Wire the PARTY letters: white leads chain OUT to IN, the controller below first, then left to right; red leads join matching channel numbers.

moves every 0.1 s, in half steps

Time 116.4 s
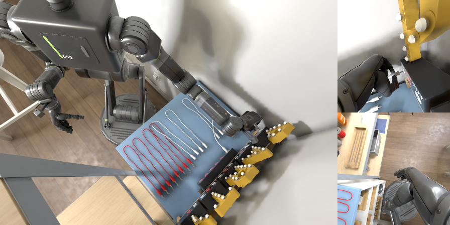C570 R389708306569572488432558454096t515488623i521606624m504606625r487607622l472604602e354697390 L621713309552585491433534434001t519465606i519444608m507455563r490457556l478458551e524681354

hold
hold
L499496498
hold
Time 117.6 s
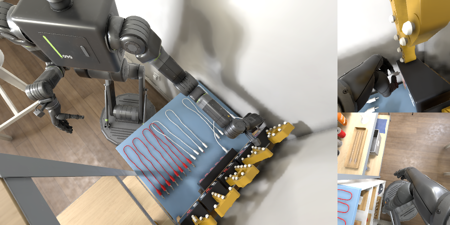C570 R389708307569572488432558454096t515488623i521606624m504606625r487607622l472604602e354697390 L623713306552585492433534434000t517464605i519443607m507455563r490457556l478458551e526680350

L510500486t505474481i506525479
L508496487t506473480i507526478
L507494488
Lt506474480
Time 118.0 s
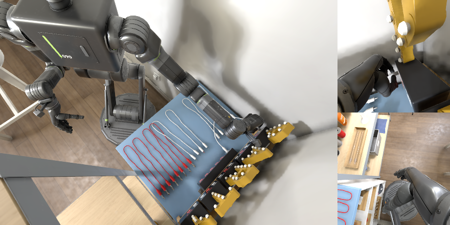C570 R389708307569572489432558454096t515488623i521606624m504606625r487607622l472604602e354697390 L623713306552585492433534434000t517463605i518443607m507455563r490457556l478458551e526679349

L507494488
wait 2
L499494496
L494494502
L492496503
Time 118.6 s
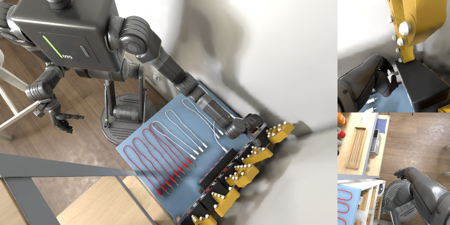C570 R389708306569572488432558454096t515488623i521606624m504606625r487607622l472604602e354697390 L623713305552585491433534434000t517463605i518443608m507455563r490457556l478458551e526680350

hold
hold
hold
hold
